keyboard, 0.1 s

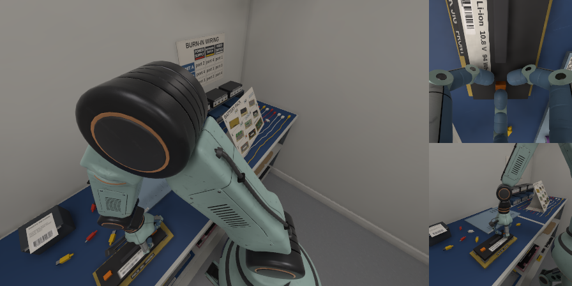R -249 640 145, -1 100 1, -32 -1 95, 19, tips 0 -18 133, 16 9 132, -14 9 129. Base. Camera 680, 0 70 71, 100 0 0

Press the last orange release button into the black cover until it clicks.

> r5 z2 middle -1 1 2
